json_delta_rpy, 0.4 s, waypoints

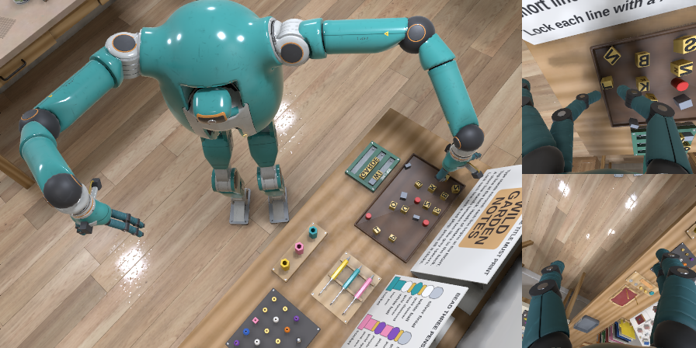R 529 -228 339, 0 0 -100, 0 100 0, 126, tips 0 -75 146, 12 74 147, -12 74 147. L 283 690 54, -5 3 -100, 56 -83 -5, 64, tips 0 20 145, 12 -104 128, -12 -19 147. Base. Camera 910 274 1361, -45 -11 -89, 0 99 -12

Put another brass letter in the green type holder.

{"right": {"position": {"x": -0.2, "y": -0.4, "z": 0.0}}, "left": {"position": {"x": 1.1, "y": 6.1, "z": -3.0}, "rotation": {"roll": 0.3, "pitch": 0.0, "yaw": -2.8}, "thumb": {"thumb_x": 0.0, "thumb_y": -0.1, "thumb_z": 0.0}, "index": {"index_x": 0.0, "index_y": 0.5, "index_z": 0.5}, "middle": {"middle_x": 0.0, "middle_y": 0.4, "middle_z": 0.5}}, "base": {"forward": 0.0, "left": 0.2, "turn_left": 0.0}}
